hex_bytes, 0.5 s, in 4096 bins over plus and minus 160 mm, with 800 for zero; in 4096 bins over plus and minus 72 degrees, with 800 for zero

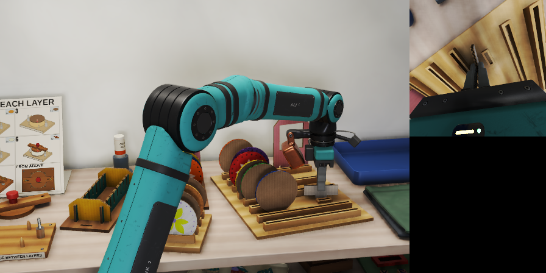R 294 670 1545, 0 100 0, -5 0 -100, 5. Camera 716, -1 32 95, 100 3 0

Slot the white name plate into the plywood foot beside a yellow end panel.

7AF8166277FB80A838FFC
